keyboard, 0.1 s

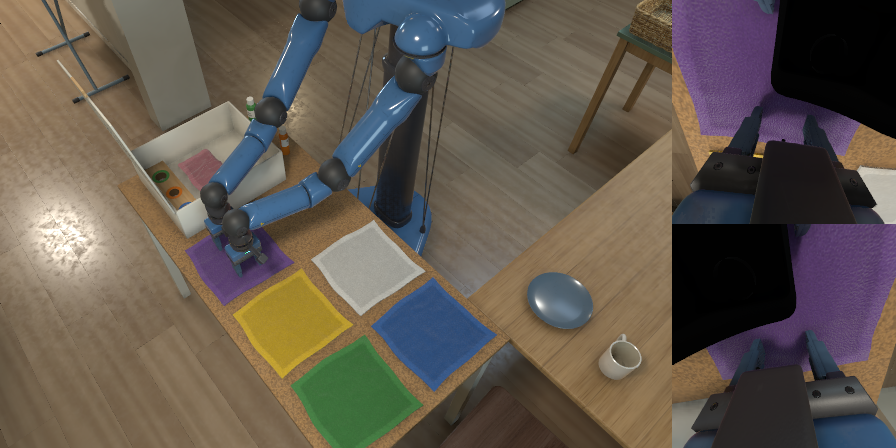R -373 1383 961, 0 100 0, -80 0 -60, 60. L -299 1382 862, 0 100 0, 80 0 60, 60. Base. Camera 1408, -2 81 59, 100 2 0

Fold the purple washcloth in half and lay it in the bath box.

R> f2 s1 L> a1 f3 s1
